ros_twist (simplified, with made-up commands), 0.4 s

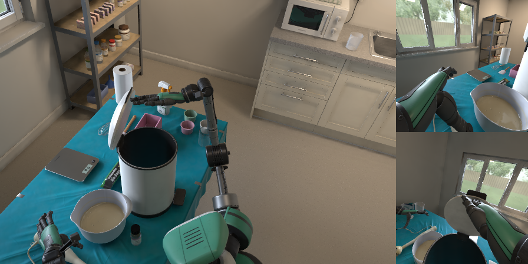R 506 -317 521, 28 53 -80, 90 14 41, 29, tips 56 104 74, 26 140 101, 5 155 100, -18 145 98, -40 123 85. L 676 66 231, 2 -67 -74, -92 28 -29, 96, tips 15 36 106, 21 -130 107, 4 -131 108, -13 -131 105, -31 -125 83. Camera 113 543 1336, 18 -71 -68, -94 -33 9

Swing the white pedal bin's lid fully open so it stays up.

right_twist: {linear: {x: 0.142, y: 0.027, z: 0.028}, angular: {x: -0.01, y: 0.03, z: -0.02}}
right_gripper: {position: 0.029}
right_thumb: {thumb_x: 0.000, thumb_y: 0.000, thumb_z: 0.000}
right_index: {index_x: 0.000, index_y: 0.000, index_z: 0.000}
right_middle: {middle_x: 0.001, middle_y: -0.003, middle_z: 0.002}
right_ring: {ring_x: 0.000, ring_y: 0.000, ring_z: 0.000}
right_little: {little_x: 0.000, little_y: 0.000, little_z: 0.000}
left_twist: {linear: {x: 0.000, y: 0.000, z: 0.000}, angular: {x: 0.00, y: 0.00, z: 0.00}}
left_gripper: {position: 0.096}
left_thumb: {thumb_x: 0.000, thumb_y: 0.000, thumb_z: 0.000}
left_index: {index_x: 0.000, index_y: 0.000, index_z: 0.000}
left_middle: {middle_x: 0.000, middle_y: 0.000, middle_z: 0.000}
left_ring: {ring_x: 0.000, ring_y: 0.000, ring_z: 0.000}
left_little: {little_x: 0.000, little_y: 0.000, little_z: 0.000}
